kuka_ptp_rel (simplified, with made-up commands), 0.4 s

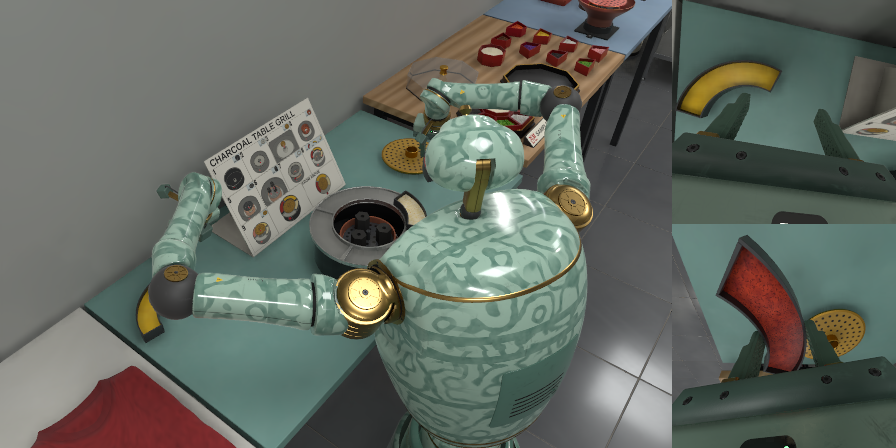R joints 125 45 -114 94 -118 100 -115, 573 -297 154, 13 -16 -98, 76 65 0, 50. L joints 124 66 -113 102 -127 85 32, 576 411 147, 38 14 -92, 33 -94 0, 81. Torso joints 235. Base. Camera -487 624 1130, 64 -37 -67, -50 -87 0

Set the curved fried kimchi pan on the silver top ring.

R: PTP_REL {A1 2.65, A2 -8.62, A3 4.00, A4 3.76, A5 2.97, A6 3.22, A7 1.41}
R: GRIP(40.5)
